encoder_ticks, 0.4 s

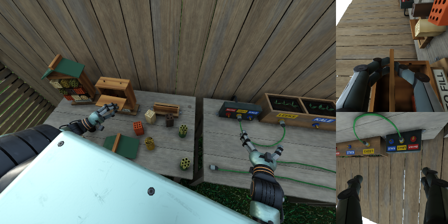R joints -30 4 128 -13 -25 -77, 478 -265 240, 96 -8 -28, 6 100 -7, 126, tips 0 -75 146, 12 74 147, -12 74 147. L joints -35 54 75 9 62 32, 393 472 195, 87 -49 4, 8 5 -100, 3, tips 0 10 145, 12 -11 146, -12 -10 146. Torso joints 874. Base. Camera 117 30 784, 52 22 -83, 40 -92 0
1708,2091,3503,1902,1765,1167,126,0,-75,146,12,74,147,-12,74,147,1648,2658,2896,2151,2753,2416,3,0,10,145,12,-11,146,-12,-10,146,874,0,0,2048

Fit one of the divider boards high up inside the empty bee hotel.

1708,2091,3503,1902,1765,1167,126,0,-75,146,12,74,147,-12,74,147,1595,2697,2961,2242,2664,2382,0,0,-10,136,12,9,135,-12,3,140,874,0,0,2048
